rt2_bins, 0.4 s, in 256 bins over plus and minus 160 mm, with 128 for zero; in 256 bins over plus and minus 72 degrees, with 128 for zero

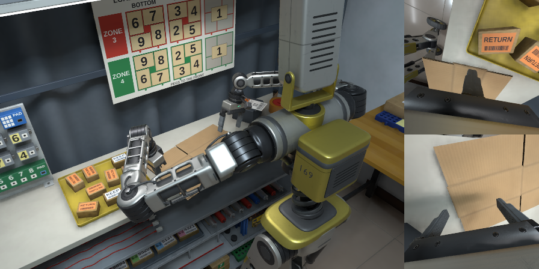R 473 -63 79, -5 27 -96, -18 95 27, 110. L 400 321 59, 4 -22 -97, 98 19 0, 0. Base. Camera -469 646 890, 69 -42 -59, -54 -84 -3

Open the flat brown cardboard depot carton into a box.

0 127 133 99 128 128 128 0 128 124 98 128 128 128 255 128 128 128
